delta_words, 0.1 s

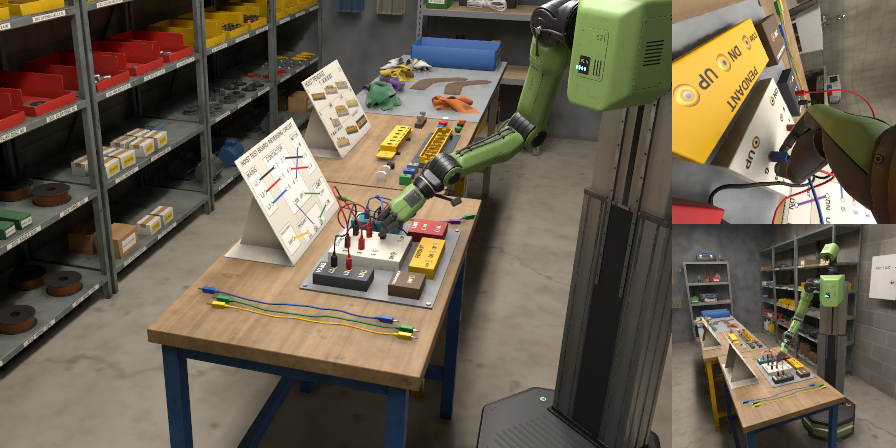R 138 816 1852, -56 76 33, -50 1 -87, 6, tips 13 32 124, 15 61 126, 7 45 63, -10 43 56. Base. Camera 1676, 0 40 92, 100 -1 0

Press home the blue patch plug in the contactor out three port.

R right 0 open 7t501495500i499506499m500499507r500499505 B500500500
